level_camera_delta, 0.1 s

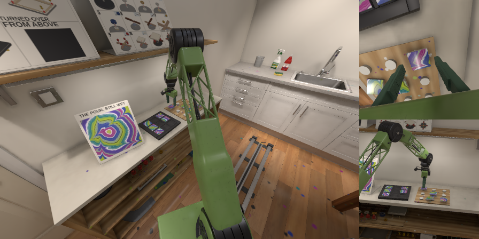R -76 578 942, -1 100 0, -75 0 66, 72. Base. Camera 1482, 0 63 78, 100 0 0

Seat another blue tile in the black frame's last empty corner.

R499501499500500500500 B500500500
